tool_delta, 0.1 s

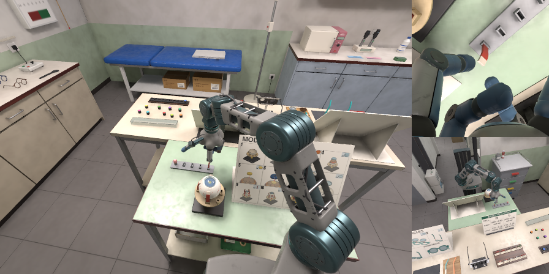R 23 613 518, 1 100 0, 14 0 99, 26, tips 0 -23 157, 126 0 136, 0 22 157, 24 0 98. Base. Camera 732, 0 69 72, 100 0 0

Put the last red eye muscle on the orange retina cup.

R500502505500501502501t500500500i500500500m500500500r500500501 B500500500
